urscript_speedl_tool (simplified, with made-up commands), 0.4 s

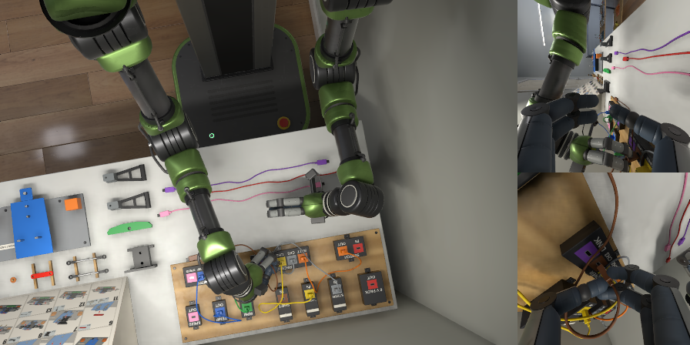R 41 1353 -129, 53 81 25, 17 -39 90, 0, tips 0 -4 126, 12 12 133, -12 -3 126. L 27 1286 9, -96 25 -9, 25 97 -2, 13, tips 0 16 129, 12 -15 130, -12 -14 130. Base. Camera 1401, 0 100 8, 100 0 0

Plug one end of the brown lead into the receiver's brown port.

right: speedl(in_tool([0.007, -0.007, 0.013, -0.02, 0.03, -0.06]), a=5)
right: rq_move(255)
right: set_thumb([0.000, 0.000, 0.000])
right: set_index([0.000, 0.000, 0.000])
right: set_middle([0.000, 0.000, 0.000])
left: speedl(in_tool([0.000, 0.000, 0.000, 0.00, 0.00, 0.00]), a=5)
left: rq_move(227)
left: set_thumb([0.000, 0.000, 0.000])
left: set_index([0.000, 0.000, 0.000])
left: set_middle([0.000, 0.000, 0.000])
set_base([0.000, 0.000, 0.000])
